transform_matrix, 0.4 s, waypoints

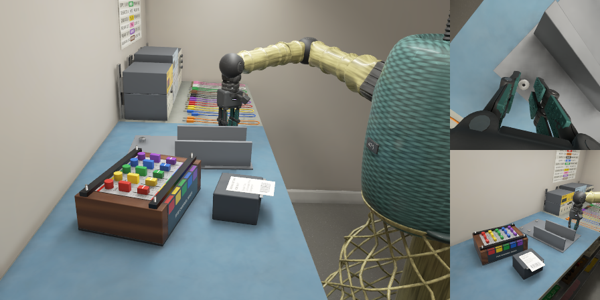R 540 -422 52, 1 1 -100, 89 46 1, 29. Base. Camera 708 902 511, -11 -92 -38, -99 10 4
matrix: -0.458 0.889 0.008 0.540 0.889 0.458 0.005 -0.422 0.001 0.009 -1.000 0.052; gripper: 0.029
base: 0.000 0.000 0.000

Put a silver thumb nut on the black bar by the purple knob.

matrix: -0.457 0.889 0.008 0.541 0.889 0.457 0.006 -0.425 0.001 0.010 -1.000 0.029
